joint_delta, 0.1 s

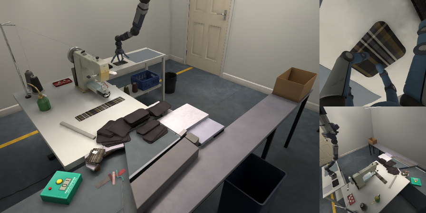R joints 102 19 55 0 -73 15, -79 -378 728, 0 0 -100, -46 -89 0, 30, tips 0 -23 147, 114 0 129, 0 23 147, -112 0 132. Torso joints 472. Base. Camera 1943 937 1621, -78 -32 -54, -38 93 -1

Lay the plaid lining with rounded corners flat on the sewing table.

R500514453500531499499t500499500i500500500m500500500r497500497
